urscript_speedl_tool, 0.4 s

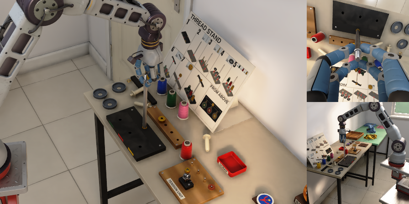R 15 1123 1379, 0 100 0, -67 0 74, 7, tips 19 -11 145, 18 11 145, -18 5 143, -18 -4 143. Camera 1363, 2 66 75, 100 -3 0

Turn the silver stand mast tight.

speedl(in_tool([0.016, -0.035, 0.001, 0.00, -0.01, 2.26]), a=5)
rq_move(255)
set_thumb([0.000, 0.000, 0.000])
set_index([0.000, 0.000, 0.000])
set_middle([0.000, 0.000, 0.000])
set_ring([0.000, 0.000, 0.000])
